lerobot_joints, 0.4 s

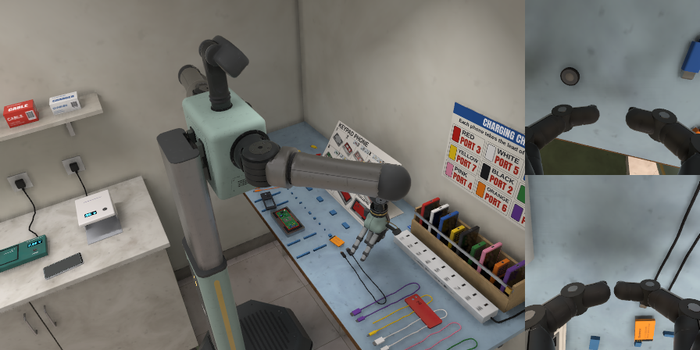R joints 92 50 -124 107 -58 -8 -50, 456 -287 925, 0 1 -100, -97 -25 0, 2, tips 0 -11 129, 23 103 129, 0 9 130, -23 103 129. L joints 78 88 -120 116 -51 -19 -145, 287 460 886, -1 1 -100, 23 -97 -2, 22, tips 0 21 129, 23 -103 129, 0 -19 131, -23 -99 133. Torso joints 882. Base. Camera -286 -1141 2066, 29 75 -59, 90 -43 -10
{"right_j1.pos": 91.7, "right_j2.pos": 49.5, "right_j3.pos": -124.0, "right_j4.pos": 106.6, "right_j5.pos": -57.9, "right_j6.pos": -7.5, "right_j7.pos": -49.9, "right_grip.pos": 2, "right_thumb_x.pos": 0.0, "right_thumb_y.pos": -11.1, "right_thumb_z.pos": 129.2, "right_index_x.pos": 23.0, "right_index_y.pos": 102.6, "right_index_z.pos": 129.2, "right_middle_x.pos": 0.0, "right_middle_y.pos": 9.0, "right_middle_z.pos": 130.2, "right_ring_x.pos": -23.0, "right_ring_y.pos": 102.9, "right_ring_z.pos": 128.8, "left_j1.pos": 77.6, "left_j2.pos": 88.1, "left_j3.pos": -120.3, "left_j4.pos": 116.3, "left_j5.pos": -51.1, "left_j6.pos": -18.6, "left_j7.pos": -144.9, "left_grip.pos": 17, "left_thumb_x.pos": 0.0, "left_thumb_y.pos": 20.7, "left_thumb_z.pos": 128.6, "left_index_x.pos": 23.0, "left_index_y.pos": -102.9, "left_index_z.pos": 128.9, "left_middle_x.pos": 0.0, "left_middle_y.pos": -19.0, "left_middle_z.pos": 130.7, "left_ring_x.pos": -23.0, "left_ring_y.pos": -98.6, "left_ring_z.pos": 132.7, "t1.pos": 882.3, "forward.pos": 0.0, "left.pos": 0.0, "turn_left.pos": 0.0}

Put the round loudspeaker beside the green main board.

{"right_j1.pos": 91.7, "right_j2.pos": 49.6, "right_j3.pos": -124.0, "right_j4.pos": 106.6, "right_j5.pos": -57.9, "right_j6.pos": -7.6, "right_j7.pos": -49.9, "right_grip.pos": 3, "right_thumb_x.pos": 0.0, "right_thumb_y.pos": -11.4, "right_thumb_z.pos": 129.1, "right_index_x.pos": 23.0, "right_index_y.pos": 102.9, "right_index_z.pos": 129.4, "right_middle_x.pos": 0.0, "right_middle_y.pos": 9.3, "right_middle_z.pos": 130.4, "right_ring_x.pos": -23.0, "right_ring_y.pos": 102.8, "right_ring_z.pos": 128.9, "left_j1.pos": 76.2, "left_j2.pos": 90.1, "left_j3.pos": -119.3, "left_j4.pos": 108.5, "left_j5.pos": -48.7, "left_j6.pos": -13.4, "left_j7.pos": -142.8, "left_grip.pos": 18, "left_thumb_x.pos": 0.0, "left_thumb_y.pos": 20.8, "left_thumb_z.pos": 128.6, "left_index_x.pos": 23.0, "left_index_y.pos": -102.2, "left_index_z.pos": 129.6, "left_middle_x.pos": 0.0, "left_middle_y.pos": -19.4, "left_middle_z.pos": 130.6, "left_ring_x.pos": -23.0, "left_ring_y.pos": -102.7, "left_ring_z.pos": 128.7, "t1.pos": 882.3, "forward.pos": 0.0, "left.pos": -0.1, "turn_left.pos": 0.0}
